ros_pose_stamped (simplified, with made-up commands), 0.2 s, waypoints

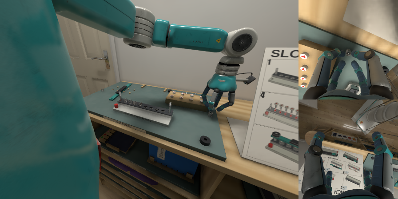R 384 -168 317, 0 0 -100, 0 100 0, 126, tips 0 -73 123, 72 0 123, 0 72 123, -72 0 123. L 521 201 63, 0 0 -100, 13 -99 0, 24, tips 0 19 123, 19 0 123, 0 -19 123, -19 0 123. Base. Head 55 28. Camera 129 75 268, 51 72 -47, 82 -57 0
right_pose: {position: {x: 0.3836, y: -0.1676, z: 0.3173}, orientation: {x: 0.000, y: -1.000, z: -0.001, w: 0.002}}
right_gripper: {position: 0.1261}
right_thumb: {thumb_x: 0.0000, thumb_y: -0.0726, thumb_z: 0.1232}
right_index: {index_x: 0.0724, index_y: 0.0000, index_z: 0.1233}
right_middle: {middle_x: 0.0000, middle_y: 0.0724, middle_z: 0.1233}
right_ring: {ring_x: -0.0724, ring_y: 0.0000, ring_z: 0.1233}
left_pose: {position: {x: 0.5211, y: 0.2008, z: 0.0625}, orientation: {x: -0.998, y: -0.064, z: 0.000, w: 0.000}}
left_gripper: {position: 0.0242}
left_thumb: {thumb_x: 0.0000, thumb_y: 0.0187, thumb_z: 0.1228}
left_index: {index_x: 0.0185, index_y: 0.0000, index_z: 0.1227}
left_middle: {middle_x: 0.0000, middle_y: -0.0189, middle_z: 0.1232}
left_ring: {ring_x: -0.0192, ring_y: 0.0000, ring_z: 0.1229}
base: {forward: 0.0000, left: 0.0000, turn_left: 0.000}
head: {pan: 0.960, tilt: 0.488}

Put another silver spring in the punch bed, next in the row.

right_pose: {position: {x: 0.3835, y: -0.1675, z: 0.3173}, orientation: {x: 0.000, y: -1.000, z: -0.001, w: 0.002}}
left_pose: {position: {x: 0.5206, y: 0.2006, z: 0.0470}, orientation: {x: -0.998, y: -0.064, z: 0.000, w: 0.000}}
left_gripper: {position: 0.0244}
left_thumb: {thumb_x: 0.0000, thumb_y: 0.0188, thumb_z: 0.1228}
left_index: {index_x: 0.0186, index_y: 0.0000, index_z: 0.1227}
left_middle: {middle_x: 0.0000, middle_y: -0.0185, middle_z: 0.1234}
left_ring: {ring_x: -0.0186, ring_y: 0.0000, ring_z: 0.1230}
head: {pan: 0.958, tilt: 0.488}
